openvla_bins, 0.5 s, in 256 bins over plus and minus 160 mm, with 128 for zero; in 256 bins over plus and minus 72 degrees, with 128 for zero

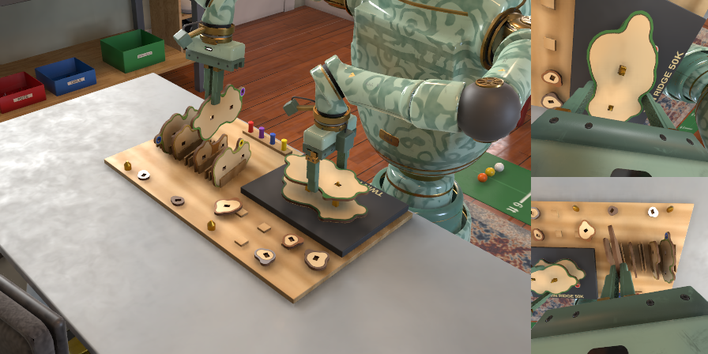R -108 -163 1223, -10 88 46, -85 -31 42, 5. L 125 -5 1196, 1 81 59, 67 -45 60, 84. Base. Camera 755, 3 -83 -56

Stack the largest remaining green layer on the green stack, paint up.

131 127 128 125 131 127 0 128 136 134 125 126 131 174 128 128 128
